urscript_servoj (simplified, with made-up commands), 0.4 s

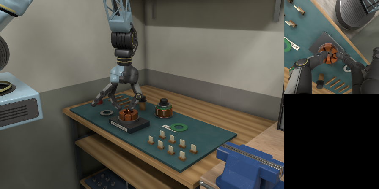R joints 28 34 33 129 -36 28 -102, 541 8 112, -3 2 -100, -71 70 4, 25, tips 0 -25 176, 30 124 158, 0 23 178, -30 123 158. Torso joints 587. Camera -25 -826 497, 59 74 -32, 78 -63 -3
servoj([0.4936, 0.5880, 0.5774, 2.2577, -0.6310, 0.4919, -1.7774])
rq_move(213)
set_thumb([0.000, -0.025, 0.176])
set_index([0.030, 0.124, 0.158])
set_middle([0.000, 0.023, 0.178])
set_ring([-0.030, 0.123, 0.158])
set_torso([0.587])

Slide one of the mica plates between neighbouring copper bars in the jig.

servoj([0.6645, 0.5904, 0.5417, 2.2365, -0.5725, 0.4932, -1.8134])
set_index([0.030, 0.124, 0.157])
set_ring([-0.030, 0.125, 0.157])
